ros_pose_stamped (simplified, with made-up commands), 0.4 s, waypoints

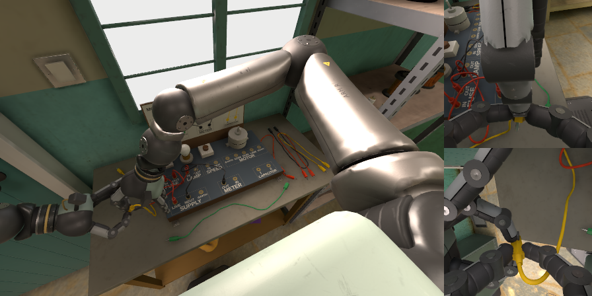R 390 111 211, 5 54 -84, -5 -84 -54, 5, tips 0 -13 144, 23 90 139, 0 10 146, -23 91 139. L 394 120 193, -1 -85 -53, -98 12 -17, 8, tips 0 15 129, 23 -94 137, 0 -10 130, -23 -96 135. Base. Head -24 49. Camera 126 -30 661, 60 -27 -76, -41 -91 0
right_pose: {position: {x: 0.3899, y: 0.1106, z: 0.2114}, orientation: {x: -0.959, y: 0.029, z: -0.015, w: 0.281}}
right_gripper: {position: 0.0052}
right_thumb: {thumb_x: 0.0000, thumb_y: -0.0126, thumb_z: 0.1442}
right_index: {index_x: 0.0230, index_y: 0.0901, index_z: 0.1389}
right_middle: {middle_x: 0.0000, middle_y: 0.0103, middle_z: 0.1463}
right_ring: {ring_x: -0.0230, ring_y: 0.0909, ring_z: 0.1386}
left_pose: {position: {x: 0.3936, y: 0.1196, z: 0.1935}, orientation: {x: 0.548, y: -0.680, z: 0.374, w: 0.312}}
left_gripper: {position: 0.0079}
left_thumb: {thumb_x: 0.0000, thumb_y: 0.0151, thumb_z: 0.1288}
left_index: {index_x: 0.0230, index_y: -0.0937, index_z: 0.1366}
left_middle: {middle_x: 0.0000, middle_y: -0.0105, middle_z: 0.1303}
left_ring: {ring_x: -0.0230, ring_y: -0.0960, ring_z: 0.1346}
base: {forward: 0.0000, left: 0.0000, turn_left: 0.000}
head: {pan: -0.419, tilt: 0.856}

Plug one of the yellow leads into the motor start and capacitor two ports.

right_pose: {position: {x: 0.3899, y: 0.1101, z: 0.2117}, orientation: {x: -0.959, y: 0.029, z: -0.015, w: 0.281}}
right_gripper: {position: 0.0000}
right_thumb: {thumb_x: 0.0000, thumb_y: 0.0145, thumb_z: 0.1283}
right_index: {index_x: 0.0230, index_y: 0.0807, index_z: 0.1438}
right_middle: {middle_x: 0.0000, middle_y: -0.0306, middle_z: 0.1177}
right_ring: {ring_x: -0.0230, ring_y: 0.0881, ring_z: 0.1399}
left_pose: {position: {x: 0.3936, y: 0.1198, z: 0.1933}, orientation: {x: 0.548, y: -0.680, z: 0.374, w: 0.312}}
left_gripper: {position: 0.0096}
left_thumb: {thumb_x: 0.0000, thumb_y: 0.0161, thumb_z: 0.1288}
left_index: {index_x: 0.0230, index_y: -0.0944, index_z: 0.1360}
left_middle: {middle_x: 0.0000, middle_y: -0.0115, middle_z: 0.1303}
left_ring: {ring_x: -0.0230, ring_y: -0.0955, ring_z: 0.1346}
base: {forward: 0.0000, left: -0.0001, turn_left: 0.000}
